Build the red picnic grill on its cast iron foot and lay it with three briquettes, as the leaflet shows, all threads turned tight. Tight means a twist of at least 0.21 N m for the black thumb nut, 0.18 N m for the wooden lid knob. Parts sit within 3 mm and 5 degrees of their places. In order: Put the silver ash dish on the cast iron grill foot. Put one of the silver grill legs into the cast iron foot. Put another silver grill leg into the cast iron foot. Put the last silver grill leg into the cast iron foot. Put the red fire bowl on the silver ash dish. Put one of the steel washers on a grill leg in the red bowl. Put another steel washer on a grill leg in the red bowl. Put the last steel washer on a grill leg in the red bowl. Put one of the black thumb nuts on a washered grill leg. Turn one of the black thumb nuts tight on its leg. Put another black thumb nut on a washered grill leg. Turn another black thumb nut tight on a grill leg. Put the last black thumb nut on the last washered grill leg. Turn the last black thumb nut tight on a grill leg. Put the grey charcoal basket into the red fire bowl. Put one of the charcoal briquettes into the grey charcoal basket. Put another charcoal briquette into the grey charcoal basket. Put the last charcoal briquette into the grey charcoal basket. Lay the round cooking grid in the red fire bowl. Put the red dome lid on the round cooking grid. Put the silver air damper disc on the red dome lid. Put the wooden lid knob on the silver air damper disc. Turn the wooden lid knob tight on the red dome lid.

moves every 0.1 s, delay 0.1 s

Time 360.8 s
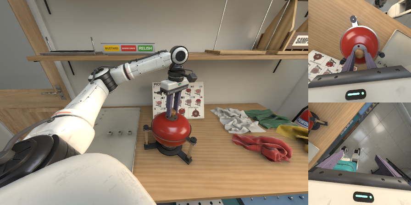C530 R574535241500600500565500424128e584484168 L518576356500600500410500456034e447532347 E550530

L500501500500554500500e500500500
L500501500500554500500
L500501500500554500500
L500501500500554500500
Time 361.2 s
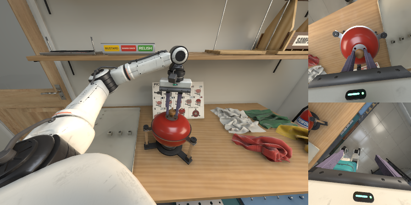C530 R574534241500600500565500424128e584484168 L518576356500600500407500537034e447533347 E550530

L500501500500554500500e500500500
L500501500500551500510
L500501500500540500500
L500501500500526500500
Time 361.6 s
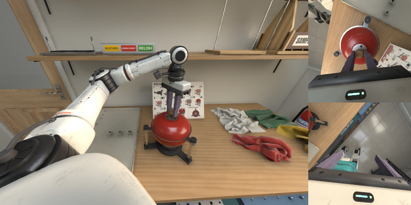C530 R574534241500600500565500424128e584484168 L518576356500600500456500590034e448533347 E550530

L500500500500504500500
L500499500500484500500
L501499500500465500500e501497500
L501500500500452500500
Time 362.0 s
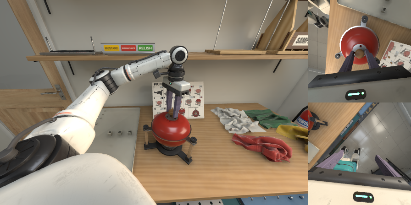C530 R574535241500600500565500424128e584484168 L518576355500600500439500579044e448533347 E550530

L500500500500447500500
L499500500500446500500e498496499
L500500500500446500500
L500499500500447500500
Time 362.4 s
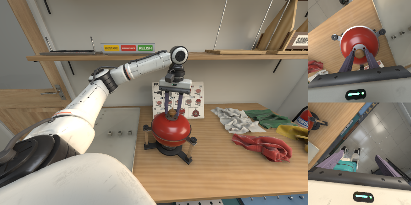C530 R574534241500600500565500424128e584484168 L518576355500600500400500509044e447531347 E550530

L500500500500447500500
L500500500500446500500
L500500500500446500500e501497500
L500500500500446500500
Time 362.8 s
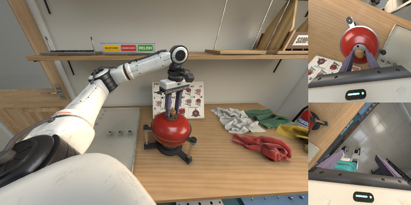C530 R574534241500600500565500424128e584484168 L518576355500600500426500433044e447532347 E550530

L500500500500447500500
L500500500500447500500e499495499
L500500500500446500500
L500500500500446500500
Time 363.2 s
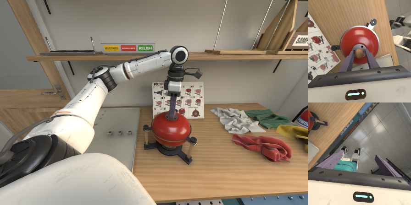C530 R574535241500600500565500424128e584484168 L518576356500600501499501400044e447530347 E550530

L500500500499446500500
L500500500499446500500
L500500500500447500500e498495499
L500500500500447500500
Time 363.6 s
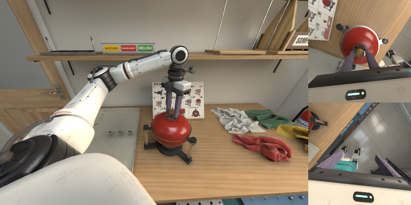C530 R574534241500600500565500424128e584484168 L518576355500600500573500432044e447529346 E550530

L500500500500446500500
L500500500500446500500
L500500500500447500500
L500500500500447500500
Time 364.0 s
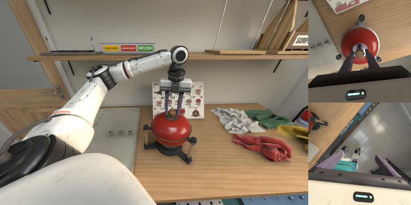C530 R574534241500600500565500424128e584484168 L518576355500600500600500507044e447529346 E550530

L500500500500446500500e498495499
L500500500500446500500
L500500500500446500500
L500500500500449500500
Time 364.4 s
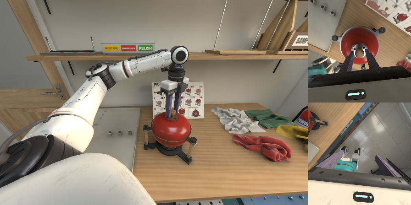C530 R574535241500600500565500424128e584484168 L518576356500600500562500579044e447528346 E550530

L500500500500460500500
L500500500500473499500
L500500500500486499500
L500500500500496500500
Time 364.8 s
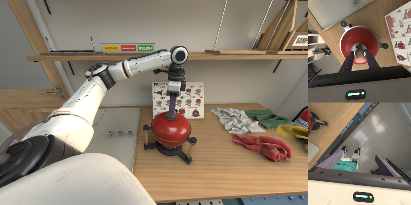C530 R574535241500600500565500424128e584484168 L518576356500600500522500598044e446528346 E550530

hold
hold
L500500500500500500485
hold
hold
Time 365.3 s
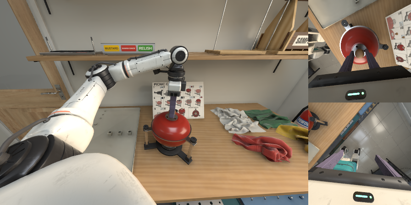C530 R574535241500600500565500424128e584484168 L518576356500600500521500598043e446528346 E550530

hold
hold
hold
L500501500500506500492
L500502500500515500500e501499500
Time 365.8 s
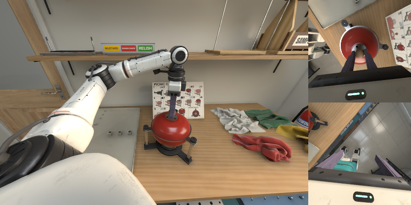C530 R574535241500600500565500424128e584484168 L518576356500600500522500597035e446528346 E550530

L500502500500528500500
L500502500500542500500
L500502500500551500500e500501500
L500502500500554500500
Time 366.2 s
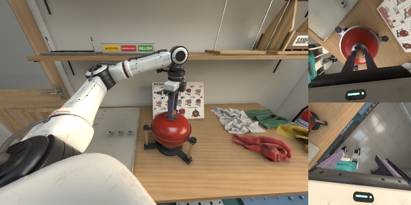C530 R574535241500600500565500424128e584484168 L518576356500600500567500574034e446528346 E550530

L500502500500554500500
L500502500500554500500
L500502500500554500500e500500500
L500502500500554500500
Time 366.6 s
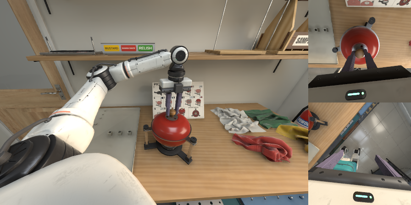C530 R574534241500600500565500424128e584484168 L518576356500600500600500501034e447529347 E550530

L500502500500554500500
L500502500500554500500
L500502500500554500500e499500500
L500502500500554500500
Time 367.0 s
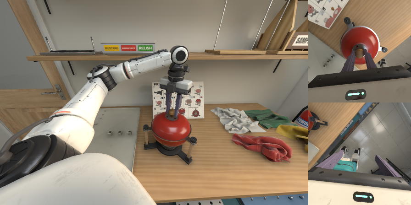C530 R574534241500600500565500424128e584484168 L518576356500600500568500427034e447530347 E550530

L500502500500555500500
L500502500500554500500
L500502500500554500500
L500502501500554500500e500500500
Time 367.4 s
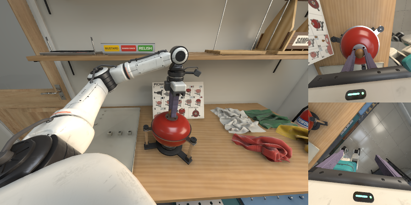C530 R574535241500600500565500424128e584484168 L518576356500600500492500400034e447531347 E550530

L500502501500554500500
L500502501500554500500
L500501501500553500500
L500501501500553500500
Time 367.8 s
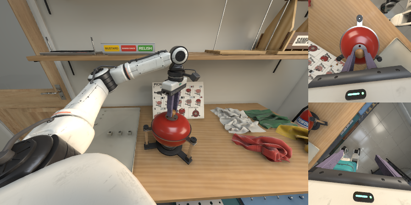C530 R574534241500600500565500424128e584484168 L518576356500600500421500439034e447532347 E550530

L500501501500554500500e500500500
L500501500501554500500
L500501500501554500500
L500501500500554500500
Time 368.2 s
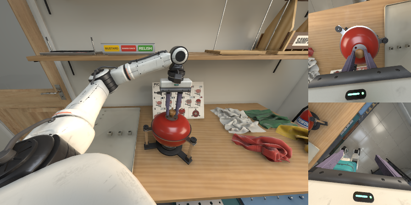C530 R574535241500600500565500424128e584484168 L518576356500600500401500517034e448533347 E550530

L500501500500554500500e500500500
L500501500500553500500
L500501500500546500510
L500501500500534500500
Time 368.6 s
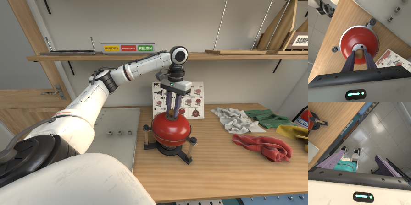C530 R574535241500600500565500424128e584484168 L518576356500600500444500583034e448533347 E550530

hold
L500500500500494500500
L500500500500474500500e501497500
L501500500500457500500
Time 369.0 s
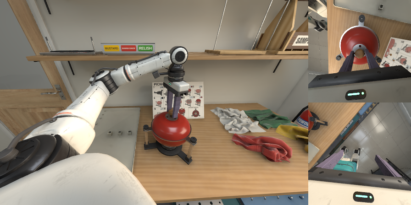C530 R574535241500600500565500424128e584484168 L518576356500600500453500588044e448533347 E550530

L500500500500448500500
L500500500500446500500e499496499
L500500500500446500500
L500499500500446500500
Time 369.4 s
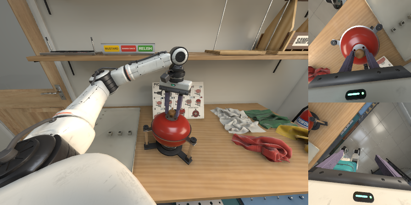C530 R574534241500600500565500424128e584484168 L518576356500600500404500529044e447532347 E550530

L500499500500447500500
L500500500500447500500
L500501500500446500500e500497500
L500500500500446500500
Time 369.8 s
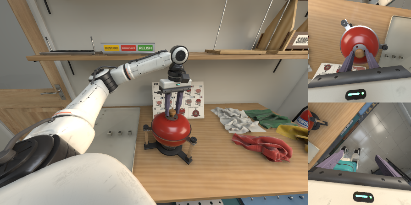C530 R574534241500600500565500424128e584484168 L518576356500600500414500450044e447531347 E550530

L500500500500446500500
L500500500500446500500e498496499
L500500500500446500500
L500499500500446500500
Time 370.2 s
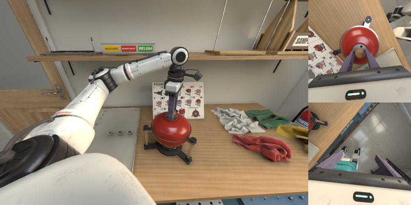C530 R574535241500600500565500424128e584484168 L518576356500600500479500402044e447530347 E550530

L500500500500446500500
L500500500500446500500
L500500500500446500500e497496499
L500500500500446500500
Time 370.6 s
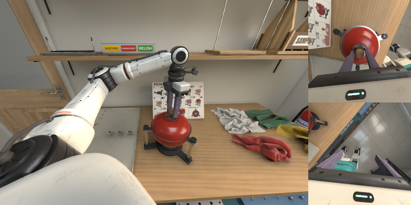C530 R574535241500600500565500424128e584484168 L518576356500600500559500419044e447530347 E550530

L500500500500446499500
L500501500500446500500
L500500500500447500500
L500500500500447500500e499495499
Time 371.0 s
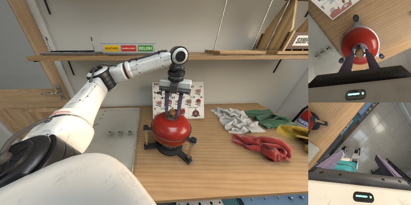C530 R574535241500600500565500424128e584484168 L518576356500600500599500489044e447529347 E550530

L500500500500446500500
L500499500500446499500
L500500500500446499500
L500500500500446500500
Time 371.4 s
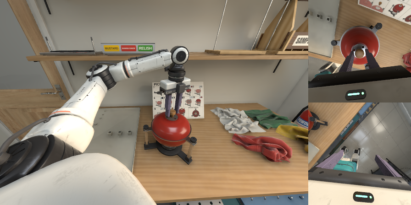C530 R574535241500600500565500424128e584484168 L518576356500600500575500566044e446528346 E550530

L500500500500453500500e499495499
L500500500500466500500
L500500500500480500500
L500501500500492500500
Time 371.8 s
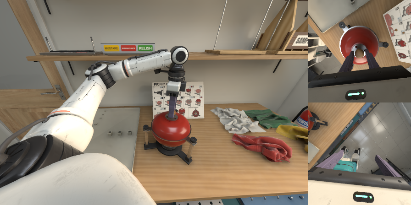C530 R574535241500600500565500424128e584484168 L518576356500600500523500597044e446527346 E550530

L500500500
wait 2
L500500500500500500460
L500500500500500500460
L500500500500500500460
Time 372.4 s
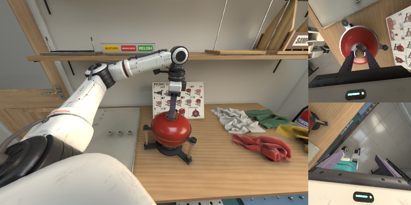C530 R574535241500600500565500424128e584484168 L518576356500600500519500598044e446527346 E550530

hold
L500501500500500500490
L500503500500500500490
L500505500500500500490
L500507500
hold
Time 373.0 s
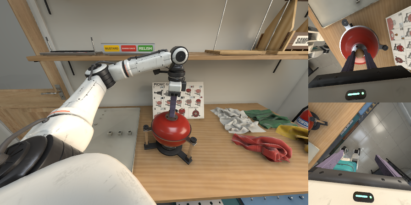C530 R574535241500600500565500424128e584484168 L519576356500600500519500598034e446527346 E550530

hold
L500507500499505500500
L500508500499512500500
L500507500499523501500
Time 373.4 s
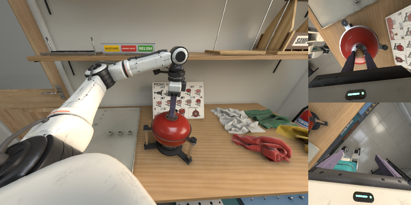C530 R574535241500600500565500424128e584484168 L519576356501600500524499597034e446528346 E550530

L500507500500535501500
L500508500500543501500
L500507500499546501500
L500507500499546501500
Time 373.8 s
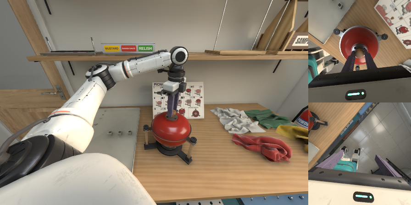C530 R574535241500600500565500424128e584484169 L519576356500600501571499570034e447529347 E550530

L500507500499545500500
L500507500500545500500
L500507501500546501500
L500507501500546501500
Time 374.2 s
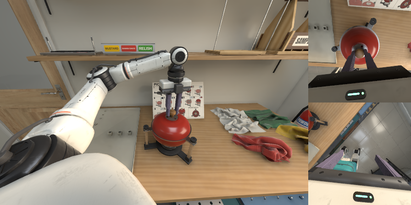C530 R574535241500600500565500424128e584484168 L519576356501600501600499509034e447531347 E550530

L500507501500544501500
L500508501499534501500
L500507500499523501500
L500507501500517500500
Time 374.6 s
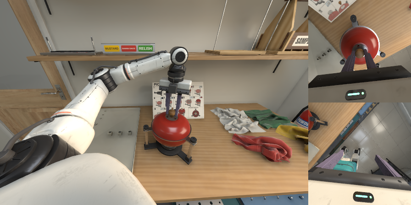C530 R574535241500600500565500424128e584484169 L518576356500600500589500454034e447532347 E550530

L500507501500516500500
L500507501500516501500
L500508501500516501500
L500507500500516500500
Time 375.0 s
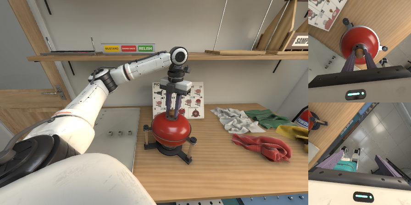C530 R574535241500600500565500424128e584484169 L518577356500600500573500431034e447532347 E550530

L500507500500525500500
L500508500499538501500
L500507501499544501500
L500507501500546501500
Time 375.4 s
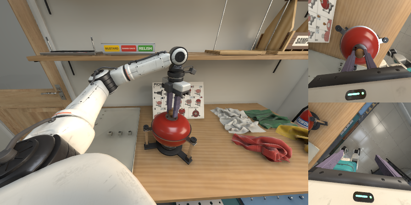C530 R574535241500600500565500424128e584484169 L518577356500600500538500408034e448533347 E550530

L500507500500543501500
L500507500500528501500
L500507500500514500500
L500507500500507500500
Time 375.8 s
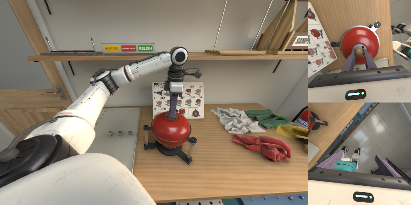C530 R574535241500600500565500424128e584484168 L518577356500600501487501401034e448534348 E550530

L500507500499506501500
L500507500499506501500
L500508500500505501500
L500508500500505500500
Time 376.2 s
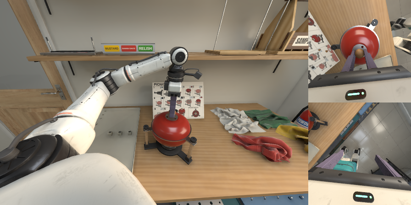C530 R574535241500600500565500424128e584484168 L518577356500600500480500402034e448534348 E550530

L500507500499505500500
L500507500499506501500
L500507500499506501500
L500508500499505501500
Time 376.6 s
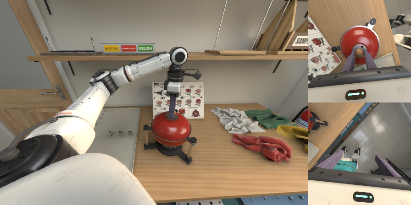C530 R574535241500600500565500424128e584484168 L518577356500600501472501404034e448534348 E550530

L500508500500506501500
L500508500500510500500
L500507500499514500500
L500507500499515501500
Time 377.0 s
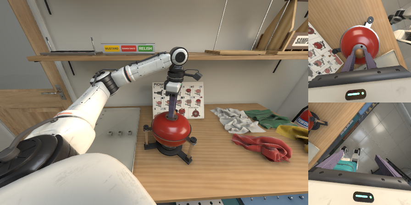C530 R574535241500600500565500424128e584484169 L518577356501600501460501408034e448535348 E550530

L500508500500515501500
L500508500500512501500
L500507500499508501500
L500501501500499500500
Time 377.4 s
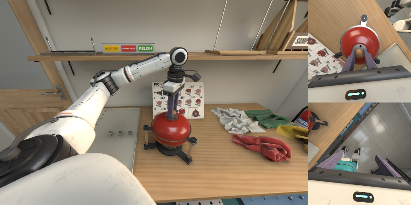C530 R574535241500600500565500424128e584484169 L518577356500600501444501417034e448535348 E550530

hold
hold
hold
hold
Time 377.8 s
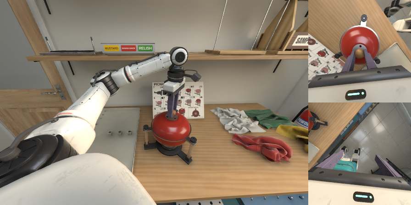C530 R574534241500600500565500424128e584484168 L518577356500600501446501416034e448535347 E550530

hold
L500503500
L500505500
hold
L500506500
L500507500500505500500
L500507500500509500500
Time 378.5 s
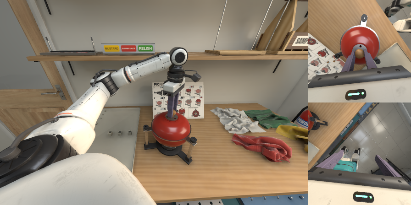C530 R574535241500600500565500424128e584484168 L518577356501600501445502416034e448535348 E550530

L500507500499512501500
L500507500499512501500
hold
L500506501500503500500
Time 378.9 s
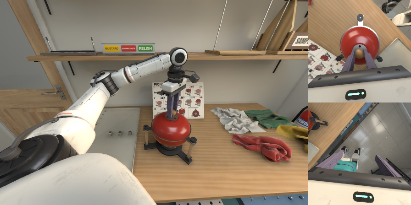C530 R574535241500600500565500424128e584484168 L518577356501600501434501425035e448535348 E550530

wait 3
L500507500
hold
hold
L500506501499503501500
